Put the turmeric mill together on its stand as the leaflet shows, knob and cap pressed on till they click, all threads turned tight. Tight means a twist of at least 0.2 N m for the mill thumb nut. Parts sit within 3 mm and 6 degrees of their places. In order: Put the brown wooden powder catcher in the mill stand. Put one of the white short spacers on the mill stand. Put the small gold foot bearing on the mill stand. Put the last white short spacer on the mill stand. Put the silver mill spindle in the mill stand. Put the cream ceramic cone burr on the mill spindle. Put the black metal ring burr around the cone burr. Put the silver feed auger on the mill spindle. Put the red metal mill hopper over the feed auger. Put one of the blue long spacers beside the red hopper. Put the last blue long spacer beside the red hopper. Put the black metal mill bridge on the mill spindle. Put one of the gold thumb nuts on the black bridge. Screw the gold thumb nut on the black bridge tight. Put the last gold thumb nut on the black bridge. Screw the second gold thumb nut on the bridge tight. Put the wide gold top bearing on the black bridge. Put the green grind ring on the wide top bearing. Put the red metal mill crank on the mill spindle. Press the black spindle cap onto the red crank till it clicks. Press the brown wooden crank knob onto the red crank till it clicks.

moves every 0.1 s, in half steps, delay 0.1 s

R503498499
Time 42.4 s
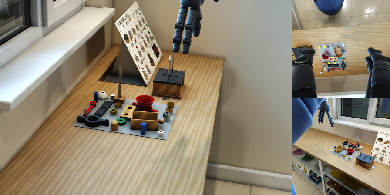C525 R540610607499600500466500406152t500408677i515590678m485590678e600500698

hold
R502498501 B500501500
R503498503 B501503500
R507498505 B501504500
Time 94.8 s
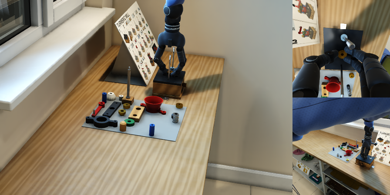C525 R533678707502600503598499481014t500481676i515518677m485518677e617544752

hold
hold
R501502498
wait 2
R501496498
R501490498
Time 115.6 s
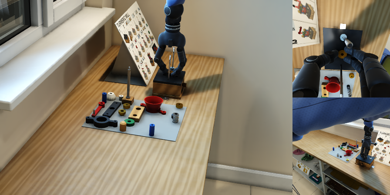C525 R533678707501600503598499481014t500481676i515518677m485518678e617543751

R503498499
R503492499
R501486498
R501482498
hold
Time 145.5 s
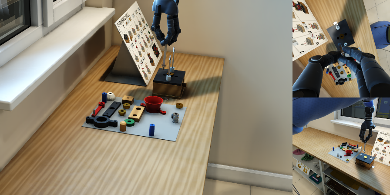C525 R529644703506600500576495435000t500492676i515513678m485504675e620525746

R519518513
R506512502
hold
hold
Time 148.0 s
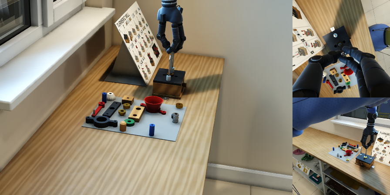C525 R532653706510600498575492435000t500491676i515512678m485504675e619530748

R501496498
Rt500508497i500488495m500497499
Rt500503499i500496499m500499500
Rt500499500i500501500m500501500
Rt500498500i500502500m500502500
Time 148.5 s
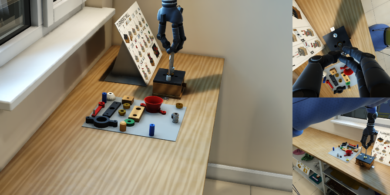C525 R532653706510600498575492435000t500491676i515513679m485504675e619530748

Rt500497500i500503500m500504500
Rt500496500i500504500m500505500
Rt500493500i500505499m500508501
Ri500502499m500508502
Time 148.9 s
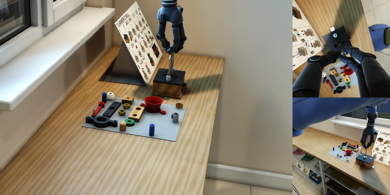C525 R532653706510600499575492435003t500487676i515517679m485508675e619530748

Ri500500499m500507502
Ri500499500m500505502
hold
hold
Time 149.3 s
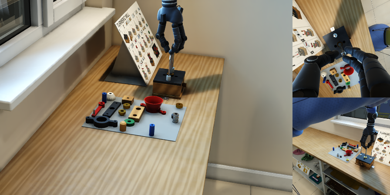C525 R532653706510600499575492435013t500482676i515518678m485516678e619530748

Rt500496502i500503502m500505502
Rt500480506i500521506m500522506
Rt500457507i500547506m500548506
Rt500441501i500552502m500552502
Rt500446495i500550496m500550496
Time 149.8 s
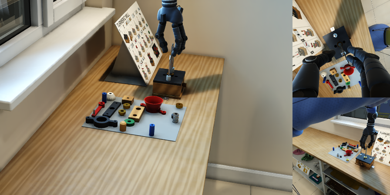C525 R532653706510600499575492435071t500454684i515547685m485547685e619530748

Rt500468494i500534493m500534493
Rt500484495
Rt500492497
hold
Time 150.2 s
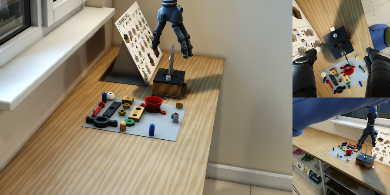C525 R532653706510600499575492435152t500410678i515589679m485589679e619530748

R501492498t500497499
R501480498t500501500
R496466494500496500500t500510501i500492500m500492500
R485456488500490500500t500513501i500488500m500488500e489476482
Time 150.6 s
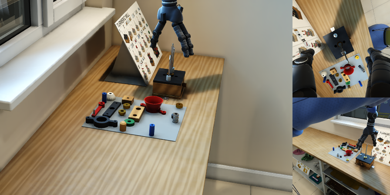C525 R532650706510600499576492435152t500408676i515590678m485590678e619528748

R469460481499480502500t500512500m500489500
R452470473501470503500t500509499i500490499m500490499
R443482468501466503500t500507499i500490499m500490499
R440486466501464503500t500506500i500490500m500489500
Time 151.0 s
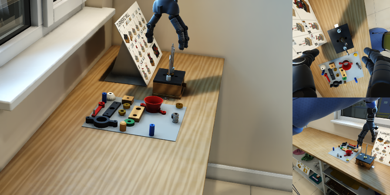C525 R524643702509600500586493449130t500423677i515575678m485575678e612523740

R441488469499464504500t500506500i500489500m500488500
R443492470499464504500t500507500i500488500m500488500
R447500471501466504500t500507500i500489500m500488500e456496457
R447508469501466504500t500508500i500489500m500488500
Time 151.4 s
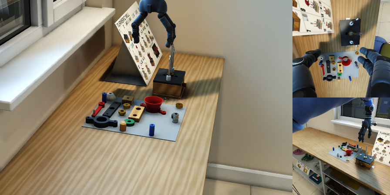C525 R511642696507600501596494474108t500431677i515561678m485561678e602521730

R443520468500464506500t500508500i500488500m500488500
R441536469498464506500t500509500i500488498m500488496
R440550471499466504500t500509500i500488493m500488490
R441566469499466504500t500510500i500488487m500487484
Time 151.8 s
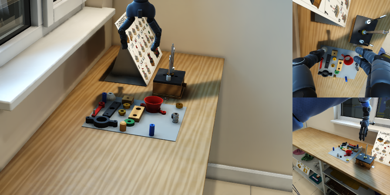C525 R498648690504600502600496501084t500440677i515548677m485546676e591525721

R441574469499464504500t500509500i500489484m500493489e445566464
R443580470498464506500t500510495i500496492m500496492e448580472
R447584471498466506500t500512489i500497494m500498496
R447584471499468504500t500512485
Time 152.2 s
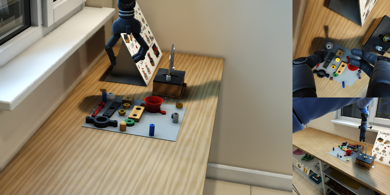C525 R485665684502600501596498527060t500453674i515535662m485535662e580539712

R450580472499470504500t500510490i500499498e455582463
R458576475498472506500t500506501i500496498m500497499e464588475
R471566486499480504500t500499500i500500499m500501500e474570478
R487546494t500501496m500501500e484540484
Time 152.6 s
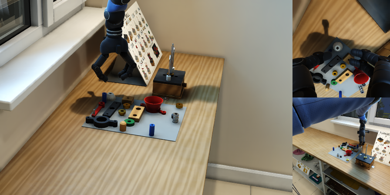C525 R475682678501600500588499548046t500464665i515533660m485533660e572554705

R497524497t500501497i500499500m500498500
Rt500499498i500501501m500501500
Rt500500498
hold
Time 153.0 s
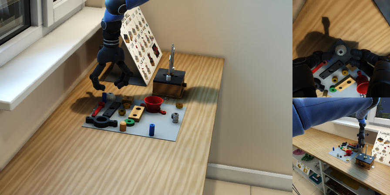C525 R474687678500600500587500549046t500464661i515533660m485533660e571555704

hold
hold
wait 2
R501504496
R500514494499500502500
